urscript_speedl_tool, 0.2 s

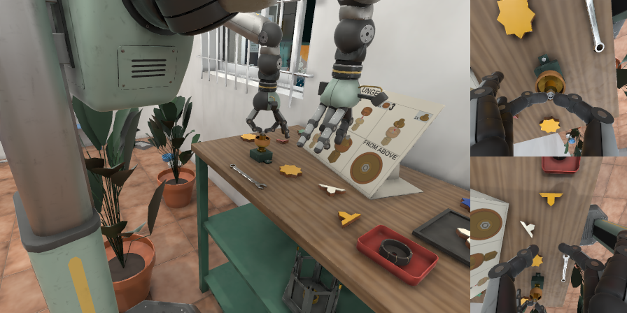R 244 217 591, 1 100 0, -76 1 -65, 32, tips 0 -25 145, 23 103 129, 0 24 146, -23 100 131. L 112 300 875, 0 100 0, -100 0 -9, 7, tips 0 16 129, 23 -78 144, 0 -9 131, -23 -79 145. Base. Camera 401, 1 41 91, 100 -4 0

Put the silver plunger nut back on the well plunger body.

speedl(in_tool([0.000, 0.000, 0.000, 0.00, 0.00, 0.00]), a=5) # right
rq_move(191) # right
set_thumb([0.000, 0.000, 0.000]) # right
set_index([0.000, 0.000, 0.000]) # right
set_middle([0.000, 0.000, 0.000]) # right
set_ring([0.000, 0.000, 0.000]) # right
speedl(in_tool([0.011, 0.004, 0.000, 0.00, 0.00, 2.06]), a=5) # left
rq_move(255) # left
set_thumb([0.000, 0.000, 0.000]) # left
set_index([0.000, 0.000, 0.000]) # left
set_middle([0.000, 0.000, 0.000]) # left
set_ring([0.000, 0.000, 0.000]) # left
set_base([0.000, 0.000, 0.00])
